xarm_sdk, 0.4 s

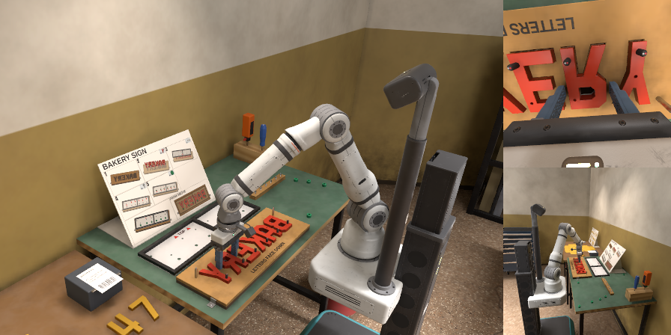R 343 430 855, 0 0 -100, -2 100 0, 68. Base. Camera -340 1349 1762, 49 -74 -45, -82 -58 6
arm.set_servo_cartesian([343.0, 429.6, 854.5, -179.9, 0.1, -179.0])
arm.set_gripper_position(526)
base.move(0.0, 0.0, 0.0)

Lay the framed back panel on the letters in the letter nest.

arm.set_servo_cartesian([344.8, 428.2, 877.3, -180.0, 0.1, -180.0])
arm.set_gripper_position(232)
base.move(-0.1, 0.0, 0.0)
